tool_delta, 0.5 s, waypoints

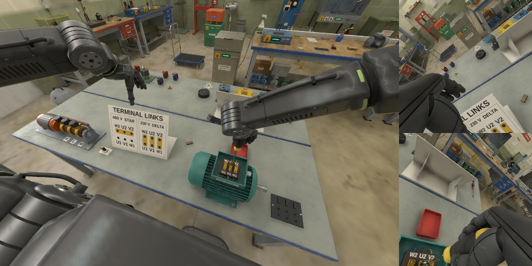R 146 398 296, 2 100 -5, 69 3 72, 22, tips 13 21 104, 17 54 105, 2 59 105, -10 49 101, -23 53 91. L -219 275 412, 0 100 0, -12 0 -99, 81, tips 13 10 103, 18 -89 104, 3 -90 105, -11 -90 102, -24 -88 86. Base. Camera 802, 0 77 64, 100 0 0

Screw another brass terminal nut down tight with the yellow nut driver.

R495498490495497406485t501528490i500485495m501491497r501498499l500499500 L502501499500500500500 B499500500
